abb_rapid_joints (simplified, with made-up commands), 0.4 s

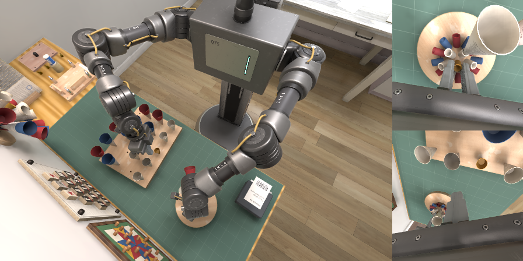R joints 107 25 -103 94 -68 10 48, 590 -134 199, 15 21 -96, -90 -38 -23, 0. L joints 97 0 -127 45 -61 35 46, 675 124 82, -1 -10 -99, -99 11 0, 15. Torso joints 713. Base. Camera 665 190 925, -32 -25 -91, -49 87 -7
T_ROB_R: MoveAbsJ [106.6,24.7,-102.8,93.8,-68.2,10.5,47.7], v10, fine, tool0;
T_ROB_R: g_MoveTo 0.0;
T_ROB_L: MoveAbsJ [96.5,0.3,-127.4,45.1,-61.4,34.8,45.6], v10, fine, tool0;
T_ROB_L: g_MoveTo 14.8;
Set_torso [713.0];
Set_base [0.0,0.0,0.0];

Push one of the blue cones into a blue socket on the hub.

T_ROB_R: MoveAbsJ [113.8,26.2,-117.6,94.6,-70.5,19.5,42.6], v300, fine, tool0;
T_ROB_L: MoveAbsJ [96.3,0.1,-127.6,44.7,-61.3,34.9,45.6], v10, fine, tool0;
T_ROB_L: g_MoveTo 9.5;
